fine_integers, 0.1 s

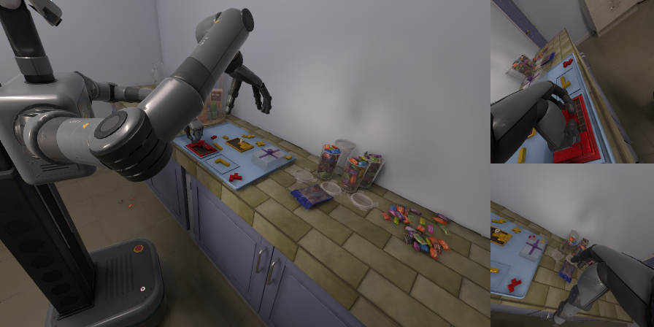R 566 -205 1119, 1 0 -100, 100 0 1, 96, tips 17 -11 123, 29 104 124, 6 105 125, -18 105 121. L 502 202 814, 1 1 -100, -47 88 0, 4, tips 17 -31 108, 25 -58 110, 6 -45 64, -13 -42 57. Base. Camera 257 -793 1345, 41 74 -54, 90 -44 8
56600,-20470,111918,22171,22192,119,9600,1688,-1098,12251,2887,10412,12413,560,10480,12463,-1778,10474,12113,50152,20225,81394,-7646,30372,84,371,1671,-3127,10785,2492,-5804,10962,560,-4491,6432,-1349,-4231,5732,0,0,0

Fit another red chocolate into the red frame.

56636,-20488,111899,22168,22190,111,9600,1695,-1127,12332,2885,10395,12415,560,10427,12510,-1797,10477,12109,50093,20453,79689,-7561,30476,97,0,1814,-3925,10457,2447,-5095,10545,560,-4492,6377,-1343,-4283,5678,3,1,-1
